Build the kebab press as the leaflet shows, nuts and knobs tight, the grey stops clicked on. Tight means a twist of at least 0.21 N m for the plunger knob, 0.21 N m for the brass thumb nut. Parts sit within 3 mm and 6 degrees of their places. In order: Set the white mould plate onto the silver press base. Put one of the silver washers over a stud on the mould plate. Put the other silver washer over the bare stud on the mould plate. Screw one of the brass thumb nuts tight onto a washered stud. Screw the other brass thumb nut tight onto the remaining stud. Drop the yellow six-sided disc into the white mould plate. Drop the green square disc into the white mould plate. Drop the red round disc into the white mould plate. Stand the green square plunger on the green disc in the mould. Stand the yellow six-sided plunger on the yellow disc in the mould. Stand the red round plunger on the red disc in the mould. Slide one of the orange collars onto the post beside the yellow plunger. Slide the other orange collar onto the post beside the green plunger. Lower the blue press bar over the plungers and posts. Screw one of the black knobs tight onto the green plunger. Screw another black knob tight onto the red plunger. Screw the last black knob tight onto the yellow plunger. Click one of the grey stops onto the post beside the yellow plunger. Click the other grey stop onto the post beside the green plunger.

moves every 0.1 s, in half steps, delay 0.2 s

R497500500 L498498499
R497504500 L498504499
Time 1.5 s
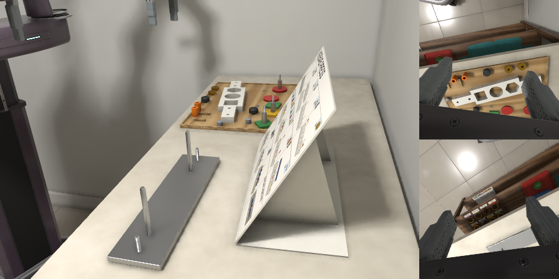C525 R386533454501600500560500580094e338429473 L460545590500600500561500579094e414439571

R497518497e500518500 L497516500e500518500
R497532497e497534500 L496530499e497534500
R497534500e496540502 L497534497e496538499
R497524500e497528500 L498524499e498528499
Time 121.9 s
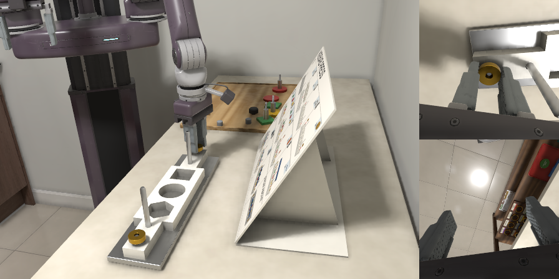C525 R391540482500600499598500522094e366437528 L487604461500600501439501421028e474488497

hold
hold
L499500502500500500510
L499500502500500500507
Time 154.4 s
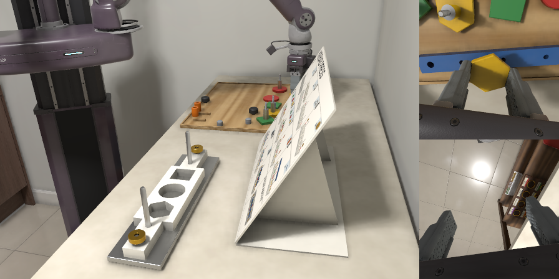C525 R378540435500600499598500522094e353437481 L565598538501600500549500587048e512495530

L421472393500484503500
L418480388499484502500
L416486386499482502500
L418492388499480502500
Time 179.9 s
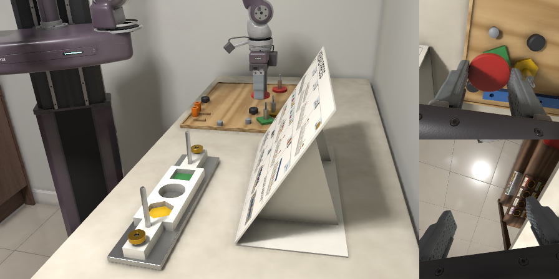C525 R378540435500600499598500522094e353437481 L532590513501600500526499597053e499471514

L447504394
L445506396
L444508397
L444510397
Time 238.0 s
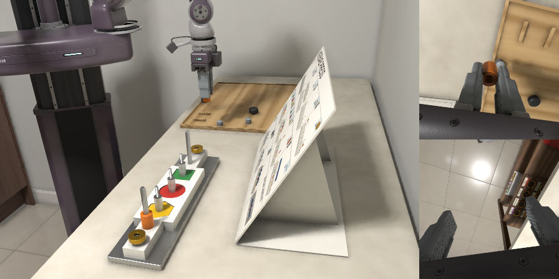C525 R379540435500600499598500522094e352439482 L495586508500600501526499596021e492460511

L493478393
L492478391
L490478387
L486482386
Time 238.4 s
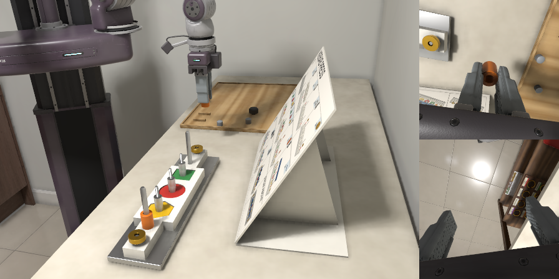C525 R378540435500600499598500522094e352439482 L494582485500600500526500596021e484456493

L477488387
L473494391
L470500410
L469502430
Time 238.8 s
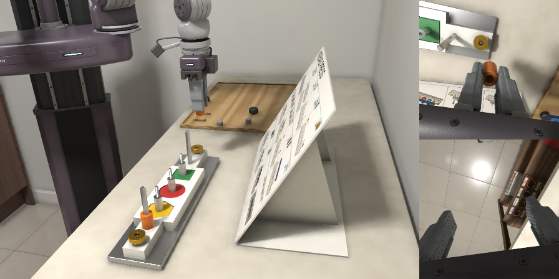C525 R378540435500600499598500522094e352439482 L490579462501600501526499596021e475455480

L472504454
L477506475
hold
L496500499
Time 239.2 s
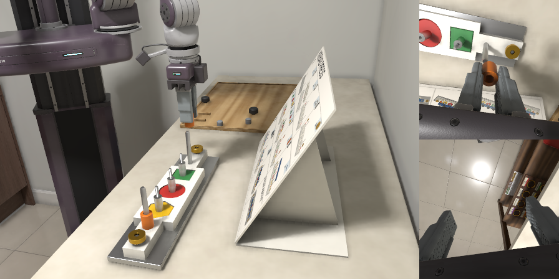C525 R378540435500600499598500522094e352439482 L484580448500600500526500596021e469458471

hold
hold
hold
hold
hold
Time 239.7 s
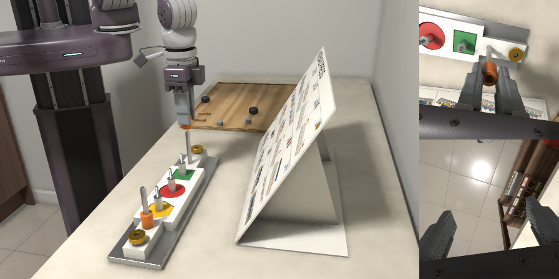C525 R378540435500600500598500522094e352439482 L484580448500600500526500596021e469458470

hold
L497500503
L497504503
L497508503
L497510503
L497510503
L499508502
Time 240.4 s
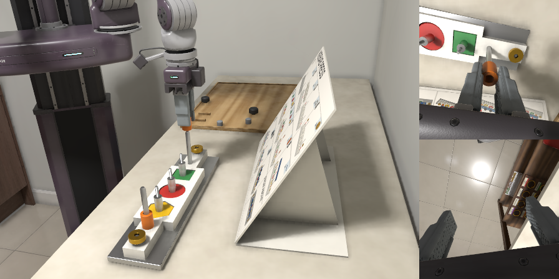C525 R378540435500600500598500522094e352439482 L484581448500600500526500596021e469459470

L499506502
L499506502
hold
hold
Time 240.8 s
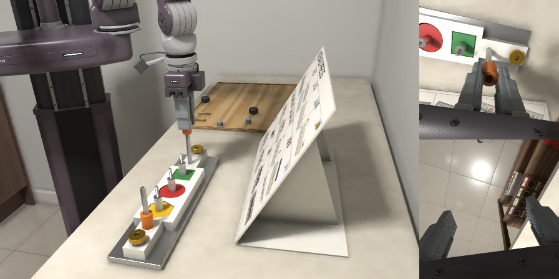C525 R378540435500600500598500522094e352439482 L484584448500600499526500596021e470461469

hold
L499508502
L497520503
L497536503
L497546503
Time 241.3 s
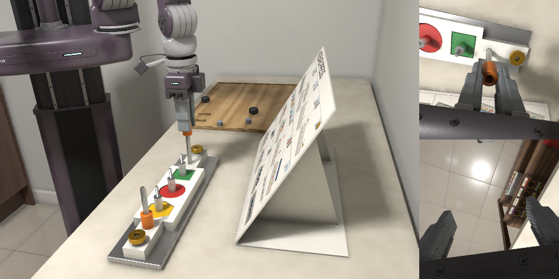C525 R378540435500600499598500522094e352439482 L484585448500600500526500596021e470462468

L497552503
L499550502
L499544502
L497536503
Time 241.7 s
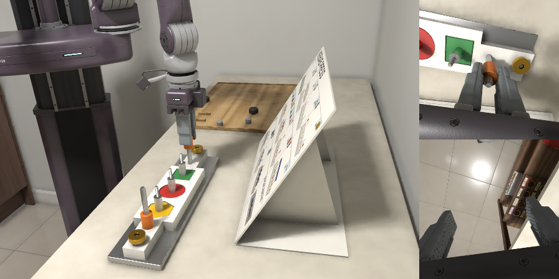C525 R378540434500600500598500522094e352439482 L483594448500600500526500596021e473469464

L497524503
L499512502500500500510
L499504502
hold
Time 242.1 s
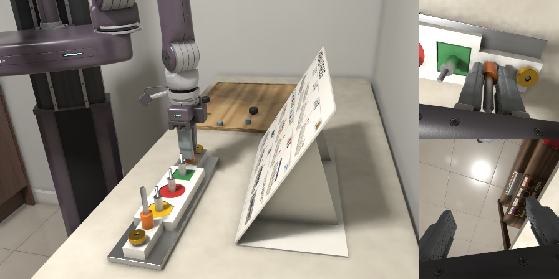C525 R378540435500600499598500522094e352439482 L483602448500600499526501596021e475477461

hold
L499498502
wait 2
L499488502
L499474502
L499456502
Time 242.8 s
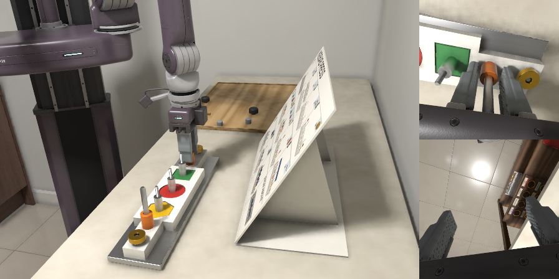C525 R378540435500600500598500522094e352439482 L484603448500600500526500596031e475477460

L499440504
L505424510500498500500
L516416522500492500500
L540434551500482500500
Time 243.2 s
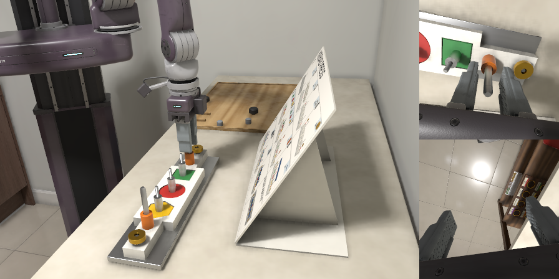C525 R378540435500600500598500522094e352439482 L484595448500600499526501596031e473470464

L566462579500472500512
L580490594502464501500
L584506598503458500500
L584518598503454500500
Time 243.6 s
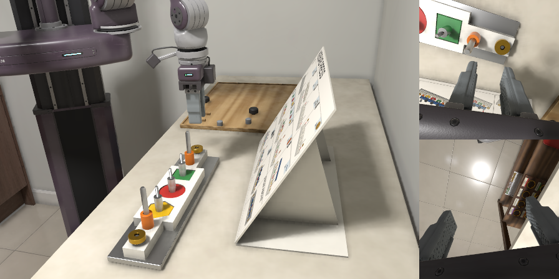C525 R378540435500600500598500522094e352439482 L492582457500600499515501599043e475459476

L581522598501452498500
L580526597501450498500
L580528597501448498500
L581528598501446498500
